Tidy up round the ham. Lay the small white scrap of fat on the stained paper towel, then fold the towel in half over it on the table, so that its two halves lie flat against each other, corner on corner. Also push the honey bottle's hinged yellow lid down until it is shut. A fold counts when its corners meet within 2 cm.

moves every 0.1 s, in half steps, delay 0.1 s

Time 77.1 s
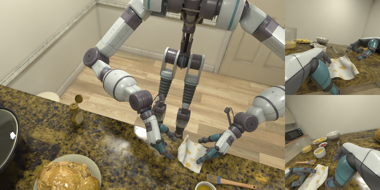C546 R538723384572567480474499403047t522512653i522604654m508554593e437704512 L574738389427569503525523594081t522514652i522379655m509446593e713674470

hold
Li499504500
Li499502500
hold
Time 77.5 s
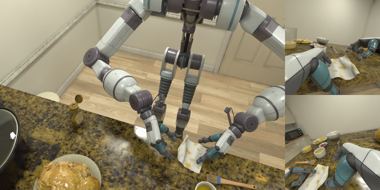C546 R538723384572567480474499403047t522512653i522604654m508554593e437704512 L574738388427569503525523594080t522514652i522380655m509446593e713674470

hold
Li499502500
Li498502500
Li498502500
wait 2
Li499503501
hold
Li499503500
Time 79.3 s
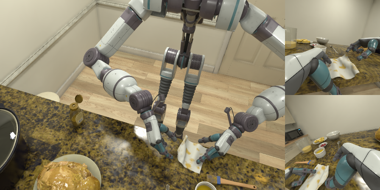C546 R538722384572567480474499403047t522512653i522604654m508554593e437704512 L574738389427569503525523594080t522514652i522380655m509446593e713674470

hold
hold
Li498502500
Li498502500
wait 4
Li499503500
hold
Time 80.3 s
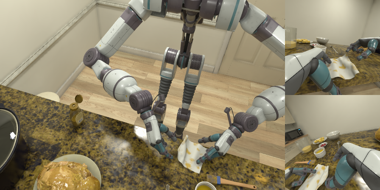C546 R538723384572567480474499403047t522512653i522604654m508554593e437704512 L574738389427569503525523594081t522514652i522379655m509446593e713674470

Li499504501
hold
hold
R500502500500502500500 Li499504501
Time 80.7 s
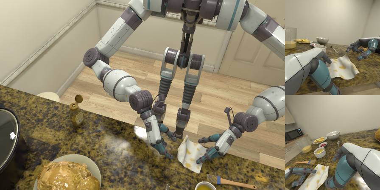C546 R538722384572567480474499403047t522512653i522604654m508554593e437704512 L574738389427569503525523594081t522514652i522380655m509446593e713674470

R502510508500508500500t500503496i500496494
R504520518500514500500t500505497i500497500
R508534531500522500500t500509500i500492500m500500498 Li498503500
R509538533500528500500t500499499i500500497m501500500
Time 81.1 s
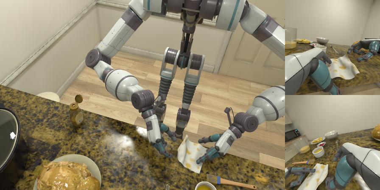C546 R538725386570567476468499405042t522515650i522601652m508554593e439708515 L574738388427569503525523594080t522514652i522380655m509446593e713674470

R518540522500522500500t500500498i500500499 Li498502500
R524534503498512501500t500504501i500497499m500500499
R532526488t500497501i500502498m500500501e530518490
R538518481500500500500t500499496e526510477
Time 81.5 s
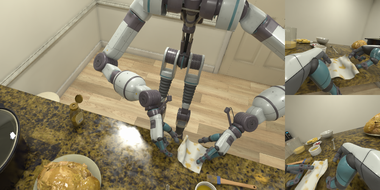C546 R542733389567567467456499410036t522518652i522597651m509555592e449719522 L574738389427569503525523594081t522514652i522379655m509446593e713674470

R539506479500496500500t500501501i500499500m500500499e527506468
R542504480t500510500i501491500m500499496e528506470
R537500479501492502500t499499498i500501499m499500500e519496467
R534500481500488500500m500500502e508488466
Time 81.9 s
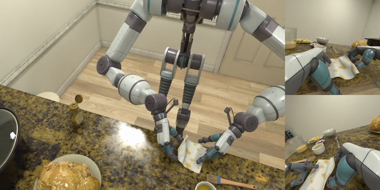C546 R550734385567567468458499409032t522521651i522594650m509554590e453720517 L574738389427569503525523594081t522514652i522379655m509446593e713674470

R522502484500488500500t499494498i499505498e499486471
R517500488500490500500t500501501i500497498m500500499e497488478
R514492491t501505501i501493498m500499496
R515486493t501504500i501496498
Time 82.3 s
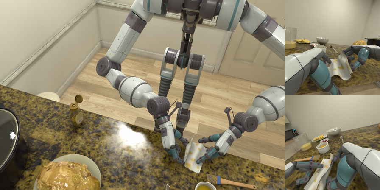C546 R555733383569567473465499406037t521517649i522597647m508554592e454718511 L574738389427569503525523594081t522514652i522379655m509446593e713674470

R517484493500502500500t500501499i500500499m500500496
R516482491t500498499i500503499m500500496
R514482491500502500500t500497499m500501497
R515482493500502500500m500500499
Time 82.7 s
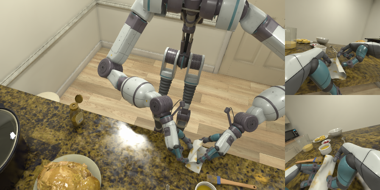C546 R558730381569567473465499406035t522519648i523596645m508554587e456718508 L574738389427569503525523594081t522514652i522379655m509446593e713674470

R515484493m500500502
R517486493500502500500t500499499m500500503
R514496491500504500500i500501499
R517508493t500498499i499504503m500500505
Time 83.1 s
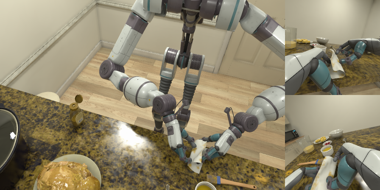C546 R561726380569567472463499407037t522517647i523596645m508554588e459718506 L574738389427569503525523594081t522514652i522379655m509446593e713674470

R517514493500504500500
R517512493
R517512493500504500500
R515510493
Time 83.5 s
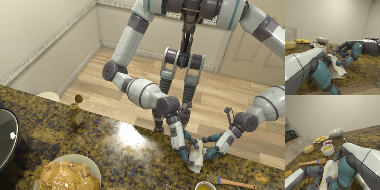C546 R564729378568567470461499408041t522516646i522601648m508554593e464720505 L574738389427569503525523594081t522514652i522379655m509446593e713674470

R511510494500504500500
R505510496500506500500e511506501
R498512501500508500500
R489514506500508500500
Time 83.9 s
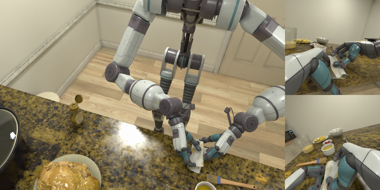C546 R566731377567567468458499409041t522515646i522600648m508554593e467722505 L574738389427569503525523594081t522514652i522379655m509446593e713674470

R488514508500506500500
R489512506500506500500
R494506502
R496502501
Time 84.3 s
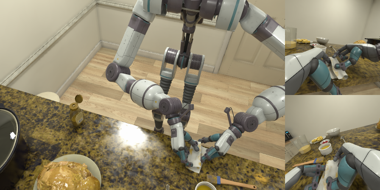C546 R563733379566567465454499411041t522515646i522600648m508554593e468724508 L574738389427569503525523594081t522514652i522379655m509446593e713674470

R496492501
R492486502
R489478504
R482472508
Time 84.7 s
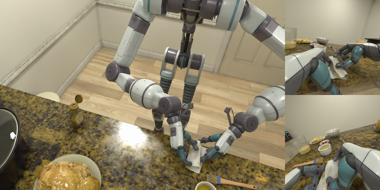C546 R562731379566567465454499411041t522515646i522600648m508554593e467724508 L574738389427569503525523594081t522514652i522379655m509446593e713674470

R471472514500498500500
R461474517500496500500e454480508
R456480519e450478514
R454486521
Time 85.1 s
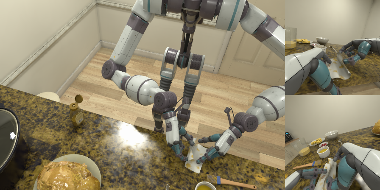C546 R556725382566567466455499411041t522515646i522600648m508554593e461722510 L574738389427569503525523594081t522514652i522379655m509446593e713674470

R462492519502498499500
R471498514
R483500506
R494502502
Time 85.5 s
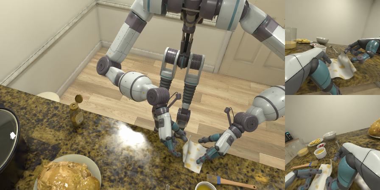C546 R549724386567567467456499410041t522515646i522600648m508554593e454719514 L574738389427569503525523594081t522514652i522379655m509446593e713674470

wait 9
Li499503500
hold
hold
Li499506502
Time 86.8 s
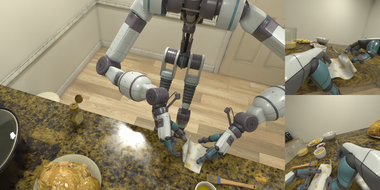C546 R548724386567567467456500410041t522515646i522600648m508554593e453719514 L574738389427569503525522594081t522514652i522379655m509446593e713674470

Li499507502
Li499506501
Li499503500
hold
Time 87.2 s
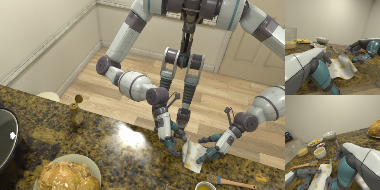C546 R549724386567567467456499410041t522515646i522600648m508554593e453719514 L574738388427569503525523594080t522514652i522380655m509446593e713674470

hold
hold
Li498504501
hold
Li498503500
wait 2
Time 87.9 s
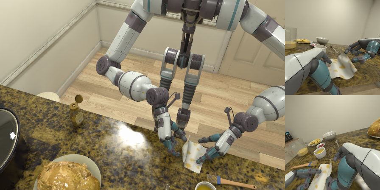C546 R548724386567567467456499410041t522515646i522600648m508554593e453719514 L574738389427569503525523594080t522514652i522380655m509446593e713674470

hold
Li499505501
Li499506502
hold
Li499504501
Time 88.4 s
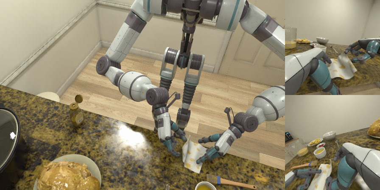C546 R549724386567567467456499410041t522515646i522600648m508554593e453719514 L574738388427569503525523594080t522514652i522380656m509446593e713674470

Li498503500
Li498502499
Li498501499
hold
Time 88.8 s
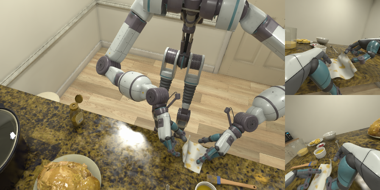C546 R548724386567567467456500410041t522515646i522600648m508554593e453719514 L574738389427569503525523594081t522514652i522380655m509446593e713674470

Li498504501
Li498506502
hold
Li499504500
Li499503500
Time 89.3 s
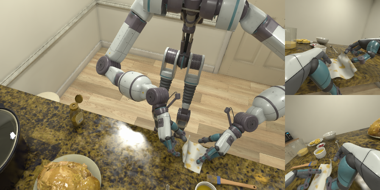C546 R548724386567567467456499410041t522515646i522600648m508554593e453719514 L574738389427569503525523594080t522514652i522380656m509446593e713674470

Li499502500
Li498503501
hold
Li498503500
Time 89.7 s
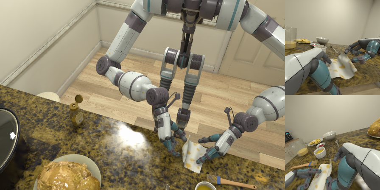C546 R548724386567567467456500410041t522515646i522600648m508554593e453719514 L574738389427569503525523594081t522514652i522380655m509446593e713674470

Li499502500
Li499501500
hold
Li498501500
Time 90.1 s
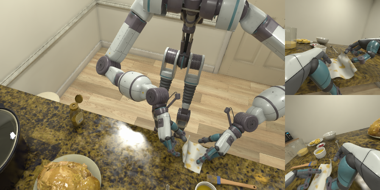C546 R548724386567567467456500410041t522515646i522600648m508554593e453719514 L574738389427569503525523594081t522514652i522379655m509446593e713674470

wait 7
Li499501500
hold
hold
hold
Li498501500
hold
hold
hold
hold
hold
Li499502500
hold
hold
Li499504501
Li498503501
hold
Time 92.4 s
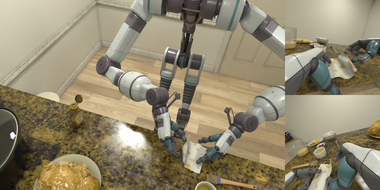C546 R548724386567567467456500410041t522515646i522600648m508554593e453719514 L574738389427569503525522594081t522514652i522379655m509446593e713674470

Li498503500
hold
hold
hold
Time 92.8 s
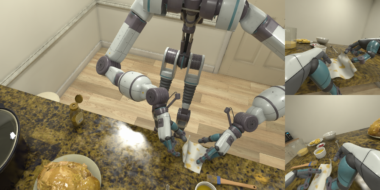C546 R548724386567567467456500410041t522515646i522600648m508554593e453719514 L574738389427569503525523594081t522514652i522379655m509446593e713674470

Li499505501
hold
hold
hold
Li499505501
hold
hold
hold
Li498505501
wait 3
Li499504500
hold
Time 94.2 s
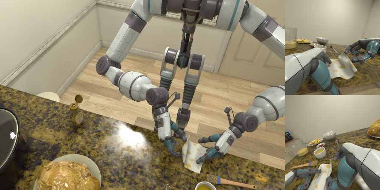C546 R548724386567567467456500410041t522515646i522600648m508554593e453719514 L574738388427569503525523594080t522514652i522380655m509446593e713674470

Li498503500
Li498506501
Li498507502
hold
Li499505501
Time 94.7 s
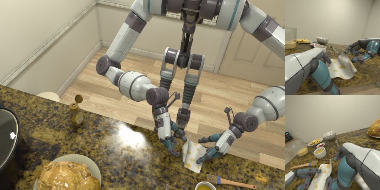C546 R548724386567567467456500410041t522515646i522600648m508554593e453719514 L574738388427569503525523594080t522514652i522380655m509446593e713674470

Li499503500
Li499502500
Li498502500
Li498502500
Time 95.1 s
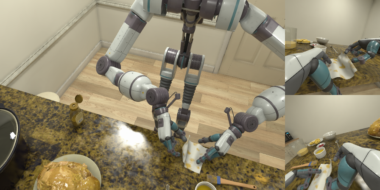C546 R548724386567567467456500410041t522515646i522600648m508554593e453719514 L574738389427569503525523594081t522514652i522379655m509446593e713674470

hold
Li498502500
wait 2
Li499503500
hold
Li499504501
hold
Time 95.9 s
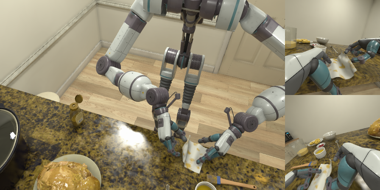C546 R548724386567567467456500410041t522515646i522600648m508554593e453719514 L574738389427569503525522594081t522514652i522379655m509446593e713674470

hold
hold
hold
hold
hold
hold
hold
Li498503500
hold
hold
hold
Li499505501
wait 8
Li498505501
Rt500500501i500501501
Rt500493504i499507504
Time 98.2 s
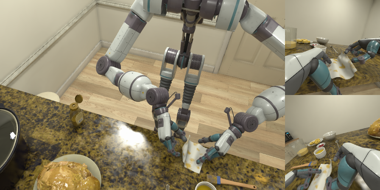C546 R548724386567567467456500410041t522515646i522601648m508554593e453719514 L574738388427569503525523594080t522514652i522380655m509446593e713674470

Rt503484506i499518506
Rt499479506i500525504 Li499504500
Rt498481503i501516502
Rt500487500i501507500
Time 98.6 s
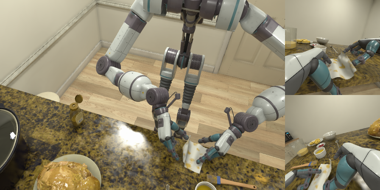C546 R548724386567567467456500410071t523497654i521624654m508554593e453719514 L574738388427569503525523594080t522514652i522380655m509446593e713674470

Rt500492498i501503499 Li498504501
Rt500496499
Ri500504499 Li498505501
R499502498501500502500t499501500i499499500
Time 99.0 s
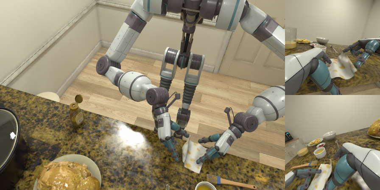C546 R548724386567567467456499410083t522486652i522625654m508554593e453719514 L574738389427569503525523594080t522514652i522380655m509446593e713674470

R491506505503500510500t499505501i499495500
R483510514509500520500t500508501i500490501
R482512516514500529500t500510501i500490501
R487512513516500530500t500510500i500494500e490472461
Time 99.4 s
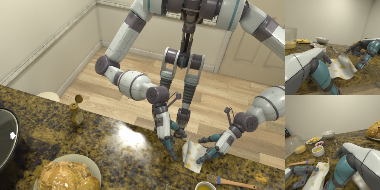C546 R545726388558576470456499410071t522494653i521618655m508554593e451716512 L574738389427569503525523594080t522514652i522380655m509446593e713674470

R496516508516500530500t500510500i500495500
R503516501516500530500t500505500i500496500 Li499505501
R512520498516500530500i500499500
R513518496514500531500t500506501i500494501m500500499
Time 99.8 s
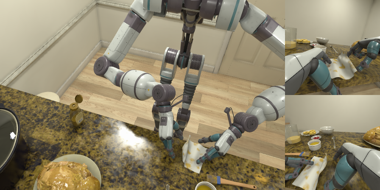C546 R545729390543587478456499410060t522503653i521612655m508554593e452713506 L574738388427569503525523594080t522514652i522380655m509446593e713674470

R510512497511500522500t500501500i501500500m500501500 Li499504501
R504504499506500511500t500505500i500496500m500500499
Rt500507500i500493500m500500496
Rt500499500i500501500m500500501 Li498503500
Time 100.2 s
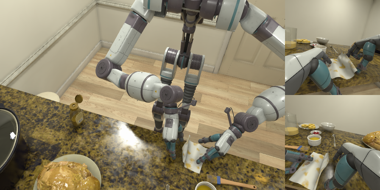C546 R546732390532593483456499410055t522507653i522609655m508554592e456711498 L574738388427569503525523594080t522514652i522380656m509446593e713674470

Ri500503500 Li498503500
R501502497 Li499502500
hold
R501502497 Li498502500
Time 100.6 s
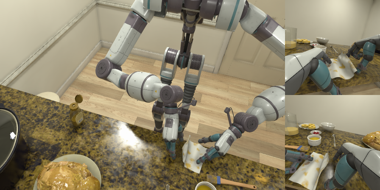C546 R546732390532593483456499410056t522505654i522610655m508554593e456711498 L574738388427569503525523594080t522514652i522380655m509446593e713674470

Li498502500
hold
hold
Li499503501
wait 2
Li498503500
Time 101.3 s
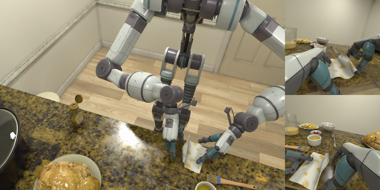C546 R546732390532593483456499410057t522505654i522610655m508554593e456711498 L574738389427569503525523594081t522514652i522380655m509446593e713674470

Li498502500
Li498501500
Li498501500
hold
hold
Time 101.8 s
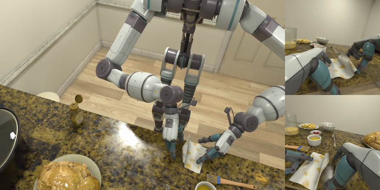C546 R546732390532593483456499410057t522505654i522610655m508554593e456711498 L574738389427569503525523594081t522514652i522379655m509446593e713674470

Li498501500
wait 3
Li499500499
hold
hold
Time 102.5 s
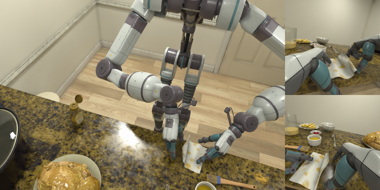C546 R546732390532593483456499410057t522505654i522610655m508554593e456711498 L574738389427569503525522594081t522514652i522379655m509446593e713674470

Li498504501
Li498505502
Li499506502
Li499503500
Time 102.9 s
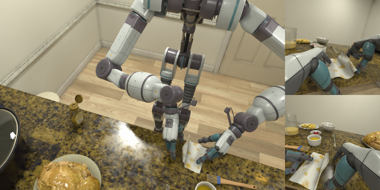C546 R546732390532593483456499410057t522505654i522610655m508554593e456711498 L574738389427569503525523594080t522514652i522380655m509446593e713674470

hold
Li498501500
hold
Li498502500
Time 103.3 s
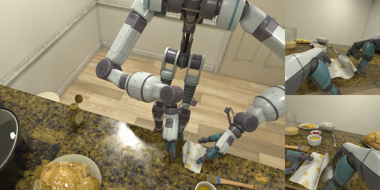C546 R546732390532593483456499410057t522505654i522610655m508554593e456711498 L574738389427569503525523594081t522514652i522379655m509446593e713674470

hold
hold
Li499504501
Li499506502
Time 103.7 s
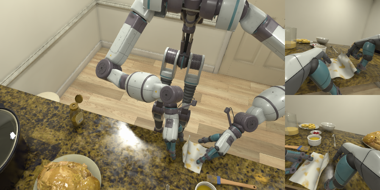C546 R546732390532593483456499410057t522505654i522610655m508554593e456711498 L574738389427569503525522594081t522514652i522379655m509446593e713674470

hold
R503502497 Li499504500
R510504492501498502500
R521506487501496504500e512494479 Li498502500
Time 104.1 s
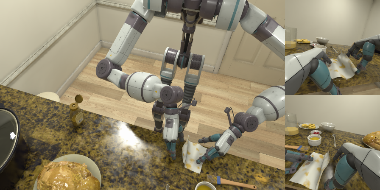C546 R546732389532593483456499410057t522505654i522610655m508554593e456711497 L574738388427569503525523594080t522514652i522380655m509446593e713674470

R532506481499494504500e519492473
R537506479499490504500
R539506479501486502500
R537500479503486501500
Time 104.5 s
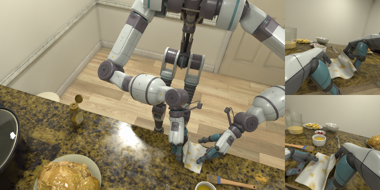C546 R554733385530594486463498407057t521505654i522610655m508554593e461709491 L574738389427569503525523594081t522514652i522379655m509446593e713674470

R531494479505494503500
R528490483508502504500t500501500
R528492483510504505500t500505500i500496500m500500497
R530496482508504506500t500506500i500495500m500499496e535486459
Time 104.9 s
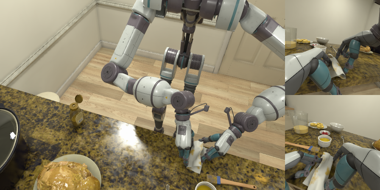C546 R559732383529595490464501407057t521505653i521611655m508554593e465708486 L574738389427569503525523594081t522514652i522380655m509446593e713674470

R530500482506504506500 Li499502500
R530504484506504504500t500504500i500497500m500500496
R527502485504502505500i500498500m500500496
R520502489504504505500
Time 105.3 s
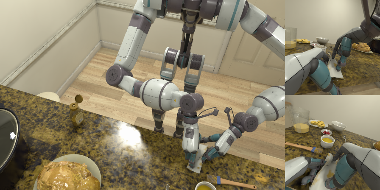C546 R565732379525597494462505408049t521510653i521606655m508554588e473706479 L574738389427569503525523594081t522514652i522379655m509446593e713674470

R514500491501508508500m500500499 Li498503501
R506500494500512513500m500501501
R499504498499512511500m500501502 Li498503500
R492508501499508509500m500500503
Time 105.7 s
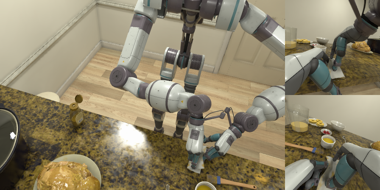C546 R567732378518598494456503410047t521511653i521605655m508554587e478705475 L574738389427569503525523594081t522514652i522380655m509446593e713674470

R485512505498506507500 Li499501500
R485510505498506507500m500500502 Li498502500
R487510506498506507500m500500502 Li499503501
R489510504498504507500 Li498502500
